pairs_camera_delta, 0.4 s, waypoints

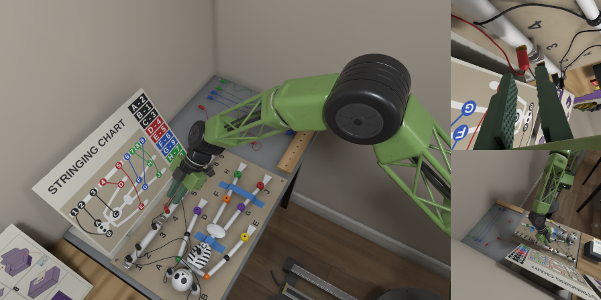R -167 158 1002, -48 79 36, 64 61 -47, 21. Base. Camera 979, 0 -60 -80

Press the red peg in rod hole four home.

position x=-12 y=+3 z=-18 rotation rx=+12.9 ry=+9.8 rz=-10.9 | base forward=+0 left=+0 turn_left=+0.0
